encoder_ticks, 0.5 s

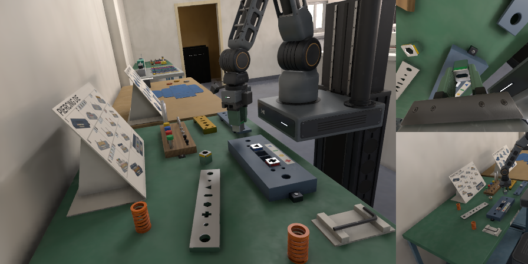R joints -22 13 138 0 29 -107, 339 111 107, 0 0 -100, -78 -63 0, 30. Torso joints 569. Base. Camera 592 870 371, -14 -93 -34, -98 19 -11
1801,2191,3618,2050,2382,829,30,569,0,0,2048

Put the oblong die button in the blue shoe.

1609,2229,3541,2054,2422,1416,1,569,0,0,2048
